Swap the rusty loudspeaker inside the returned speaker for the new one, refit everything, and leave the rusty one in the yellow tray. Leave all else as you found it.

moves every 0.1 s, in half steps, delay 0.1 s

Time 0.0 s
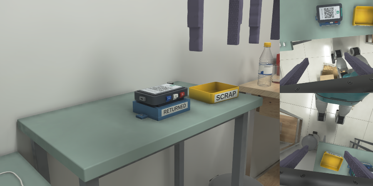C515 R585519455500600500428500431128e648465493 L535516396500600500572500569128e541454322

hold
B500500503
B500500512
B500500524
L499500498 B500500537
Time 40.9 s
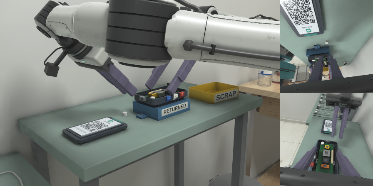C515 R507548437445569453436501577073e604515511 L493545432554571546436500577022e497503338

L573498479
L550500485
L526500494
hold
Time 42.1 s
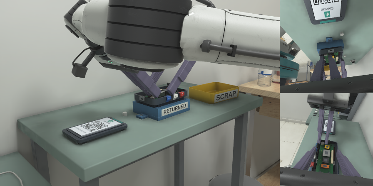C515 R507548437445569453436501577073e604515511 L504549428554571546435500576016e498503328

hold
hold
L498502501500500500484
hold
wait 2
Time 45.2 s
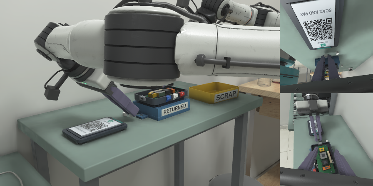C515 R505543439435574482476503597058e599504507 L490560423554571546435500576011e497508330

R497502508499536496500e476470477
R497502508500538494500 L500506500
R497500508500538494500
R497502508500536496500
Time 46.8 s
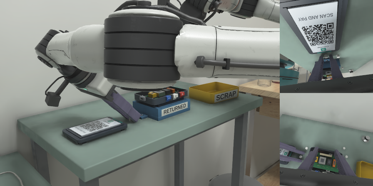C515 R504544445462582543575500567058e575491476 L490561423554571546435500576022e497509330

hold
hold
hold
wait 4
L502498499
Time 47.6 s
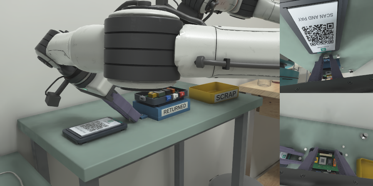C515 R504545445463582544576500565058e574492476 L490561423554571546435500576022e497509330

hold
hold
hold
R499512503
R499524503
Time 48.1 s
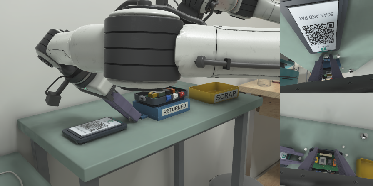C515 R504545445463582544576500565058e574492476 L491561423554571546435500576022e497508330

R500526500
R500520500
hold
R500504500
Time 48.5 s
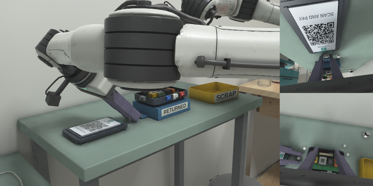C515 R504549445463582544576500565058e574494476 L491561423554571546435500576022e497508330

R500500500500500500481
hold
hold
hold
hold
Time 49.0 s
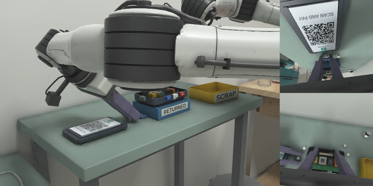C515 R504550445463582544576500565047e574494476 L491561423554571546435500576022e497508330

hold
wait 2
R500492500
R500482500
R497470503
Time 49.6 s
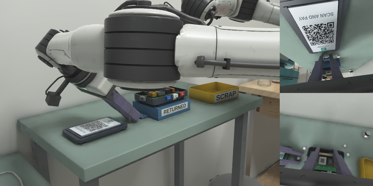C515 R504548445463582544576500565047e574493476 L491561423554571546435500576022e497508330

R488462513
R466470534
R443484554
R431494567
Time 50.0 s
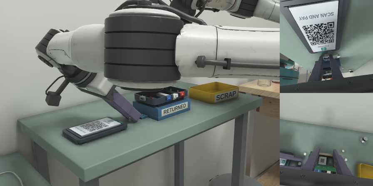C515 R497542452464582544577500564047e575492476 L491561423554571546435500576022e497508330

R431502567
R443526554
R459554537
R477574519
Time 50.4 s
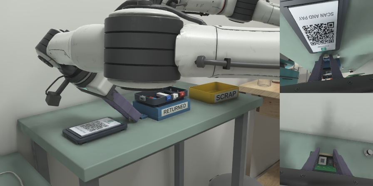C515 R486546463464582544577500564047e573494475 L491561423554571546435500576022e497508330

R494578507
R500560500
R502538499500500500511
R502518499
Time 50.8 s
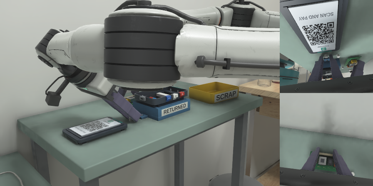C515 R484560465463582544576500565047e572502477 L491561423554571546435500576022e497508330

hold
hold
hold
hold
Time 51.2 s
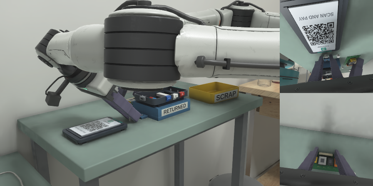C515 R485561465463582544576500565058e572503477 L491561423554571546435500576022e497508330

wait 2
R499482498500498500500
R497466499499492503500 L500498500
R497460497500480504500 L500484500501504502500
R495462498500470506500 L500468500500508504500
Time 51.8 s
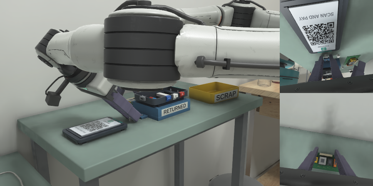C515 R484557465460582542573501568058e573502478 L491561423554571546435500576022e497508330

R494464496501466508500 L501462497500516511500
R496466495502466510515 L500464496501526515500
R501468491501464508500 L500468496502532516500
R506474489499464509500 L499468496501532519500
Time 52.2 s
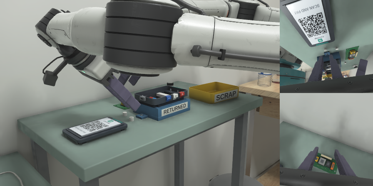C515 R484548463444578529551504586058e581498489 L491552422554576537450494587022e497504335

R512482487499464509500 L501470497501532519500
R517488483501464508500 L504474500501530519500
R523494481500466506500 L508482505503530518500
R527498477500466506500 L512486508503532518500
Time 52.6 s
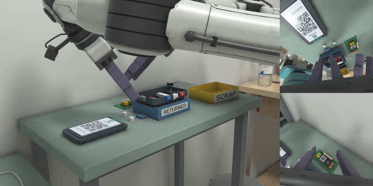C515 R487545460434574513526506596073e590500499 L492546422550583525473487595022e497499341

R529498476499464509500e545512540 L518492513500532517500
R532498477499464509500e547510538 L522498517500532517500
R532498477501466508500 L524502519501532519500
R531498475501464508500 L524502519501530519500
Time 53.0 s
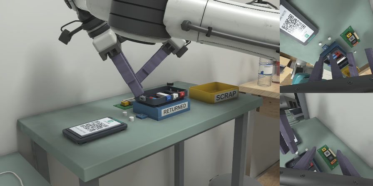C515 R493544455428570497502507600073e597502505 L495546425544588516496484599022e498496347

R532498477501464508500 L522502519503530518500
R533500479500466506500 L523502521503532518500
R532500477500464506500 L523502521501532519500
R532498477499464509500 L523502521500530517500e511480528
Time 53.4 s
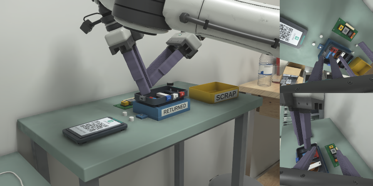C515 R500544450428566478476505597073e606505511 L500546429534594508522484596022e499494352

R534500476499464509500 L523502521502530516500
R534500476501464508500 L523500521503532518500
R534498476500464506500 L521500522503532518500
R533498479500468506500 L521502522501530519500
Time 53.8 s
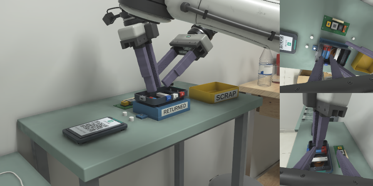C515 R507544445432561459450503587073e614510515 L506546434522598502546488588022e501490358

R526500484500474506500 L523502521501530519500
R519498488500482506500 L524500523502530516500
R509498495501490502500 L522500524502530516500
L519502521502530516500
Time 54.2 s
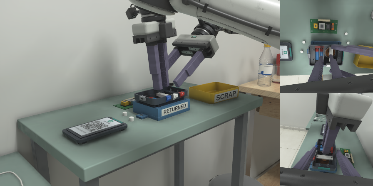C515 R513543442437558448436500577073e617514517 L510547439508600500566495575022e504487364

R500500500500500500500 L515508516501522513500
L510512509500512506500
L504510505
hold
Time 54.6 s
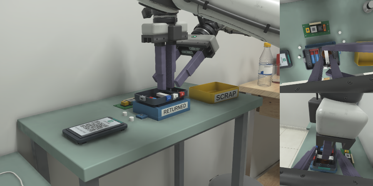C515 R513543442438558448436500577073e618514517 L513548442500600499576500565022e505486368

L500500500500500500500
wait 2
R500512500 L500514500
R500524500 L501526502
R500528500 L501530502503502501500
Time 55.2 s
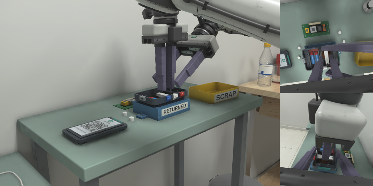C515 R513545442438559448436500577073e618515517 L513550442500600499576500565022e505488368

R500524500 L500524500
R500516500e500498500 L499512498500500500500e501496497
Le503494501
hold
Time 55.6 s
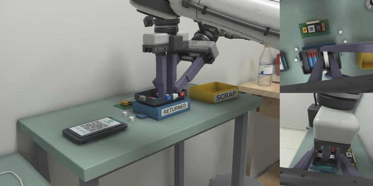C515 R512547441437557447436500577073e618515517 L513554442500600500577500564022e505488367

L498502501500500500478
hold
L500500500
hold
hold
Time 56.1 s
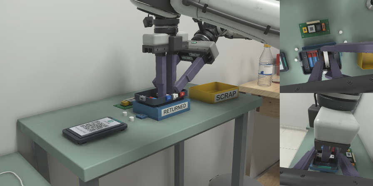C515 R512547442437557447436500577073e618515517 L513555442500600500577500564022e505488367

hold
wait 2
L498494501
L498486501
L500482500
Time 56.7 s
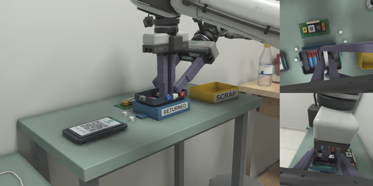C515 R512547442437557447436500577073e618515517 L513554442500600500577500564013e505488367

L500482500
L499480503
L499478503
L500486500
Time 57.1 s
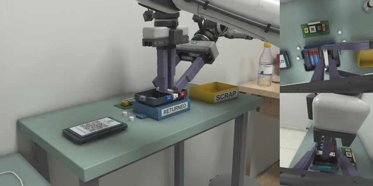C515 R512547442437557447436500577073e618515517 L513549442500600500577500564013e506486367

hold
hold
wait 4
L496502501
hold
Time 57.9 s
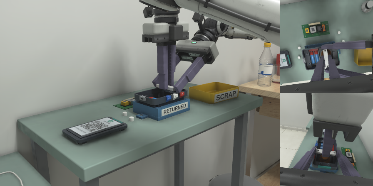C515 R512547442437557447436500577073e618515517 L513548442500600500577500564013e506486367

hold
hold
R502494499 L488486492
R500476500504498494460 L474474478
R497472497512490493460 L450480459
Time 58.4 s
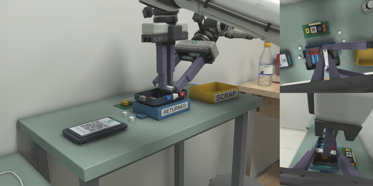C515 R513547442438558448436500577073e618515517 L512547441500600500577500564013e506485367

R499486496520484490460 L430494441
R499498496524480489500 L421502432
R501502497525480488469 L420502430e487508439
R504504499525480486500 L421500434e491506443
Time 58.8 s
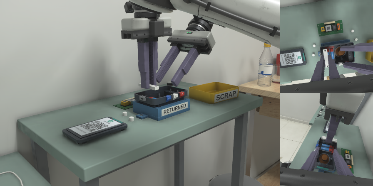C515 R512543441447568449428495569039e611510514 L499544430500600501577499564013e502487355

R504504500525478486500 L425498437e492508452
R503504501525478486500 L440500450e495508464
R502504499525480488500 L461502466
R500504500525480488500 L480502482
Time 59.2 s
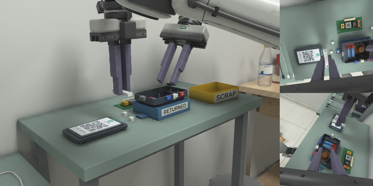C515 R513544441464583457416491554029e599502507 L482544416500600501577499564013e500489343

R501504502525480488500
R501504502525480486500
R501504502525478486500 L501500502
R501504502525478488500
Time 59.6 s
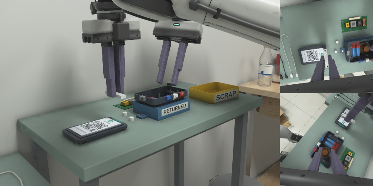C515 R513545441477592468409491540029e592497501 L481545415500600500577500564013e500489343

R501504504525480488500
R501504504525480488500
R501504504525480488500
R501504504525480488500
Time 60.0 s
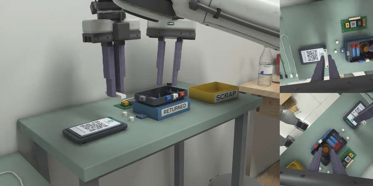C515 R514546442492599485402495521029e582492488 L481545415500600500577500564013e500489343

R500504504524480489500
R498510501516486492500
R497516499509494496500
R497514499504498499500
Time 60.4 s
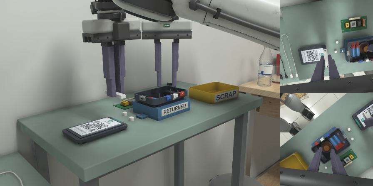C515 R514547442500600498400500509029e578490481 L481545415500600500577500564013e500489343

hold
hold
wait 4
L502498499
hold
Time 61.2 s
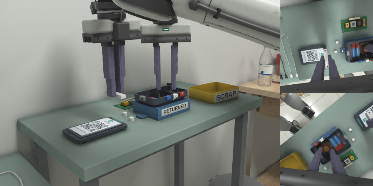C515 R513549442500600500400500508029e577491480 L481545415500600500577500564013e500489343

hold
hold
R500520500
R500538500
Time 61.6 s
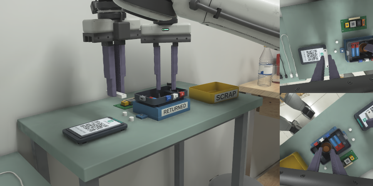C515 R513550442500600500400500508029e577491481 L481544415500600500577500564013e500489343

R500542500
R500530500
R500518500
hold
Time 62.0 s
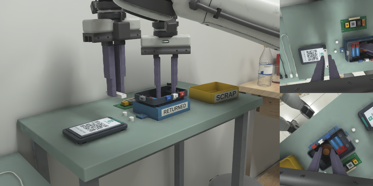C515 R513557442500600500400500508029e577495482 L481544415500600500577500564013e500489343

hold
R502498499500500500471
hold
R500500500
hold
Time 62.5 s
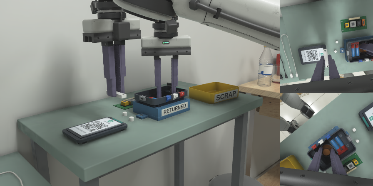C515 R513557442500600500400500508023e577495482 L481544415500600500577500564013e500489343

hold
hold
R500490500
R500478500
R500464500
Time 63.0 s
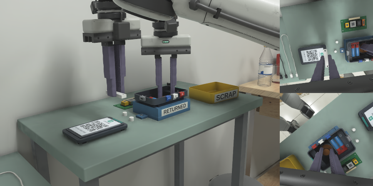C515 R513556442500600500400500509023e577494482 L481544415500600500577500564013e500489343

R503452501
R508432505
R520422514
R548448531
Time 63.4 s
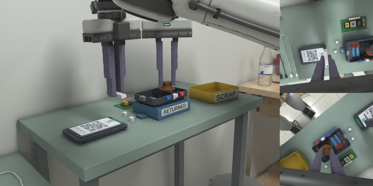C515 R515541444500600500400500508023e579487481 L481544415500600500577500564013e500489343

R574480547e557482566
R583496556
R586500557
R587502555
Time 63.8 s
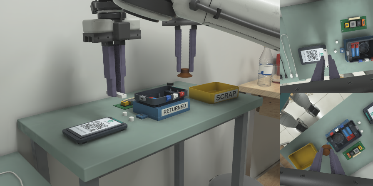C515 R530538453499600500400499508023e589485493 L481544415500600500577500564013e500489343

R585506553
R574522547
R557542536
R531548520
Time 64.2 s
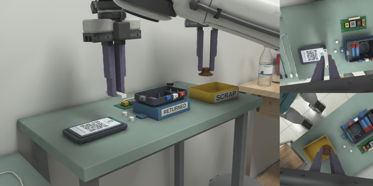C515 R547542464499600500400499508023e605488506 L481544415500600500577500564013e500489343

R511542506
R503524501
hold
R500500500
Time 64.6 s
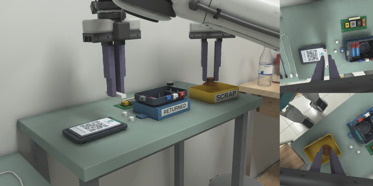C515 R549549465500600500400500508023e609492510 L481544415500600500577500564013e500489343

hold
hold
R500512500
R500528500e501508504
R500540500e502512506
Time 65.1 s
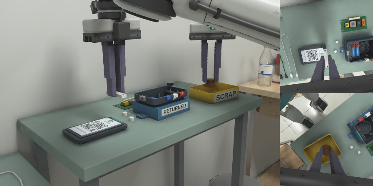C515 R549551465500600500400500508023e609493510 L481544415500600500577500564013e500489343

R500542500e502516506
R500536500
R500524500500500500510
hold
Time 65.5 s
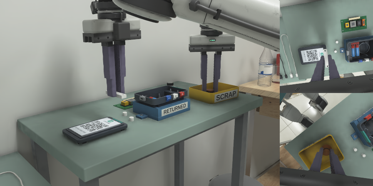C515 R549559465500600500400500508023e609496511 L481544415500600500577500564013e500489343

R500502500
hold
hold
hold
R500478500
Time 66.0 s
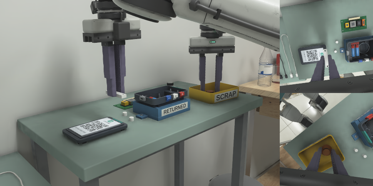C515 R549559465500600500400500508033e609496511 L481544415500600500577500564013e500489343

R498456505500498500500
R486454520500488500500
R472466539500478500500
R462482553500470500500
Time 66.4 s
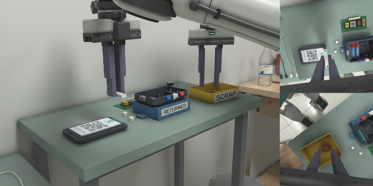C515 R548552467500600500400500505033e609494510 L481544415500600500577500564013e500489343

R458494559500466500500
R457500561501464502500
R457500561501464502500
R458500563500464500500
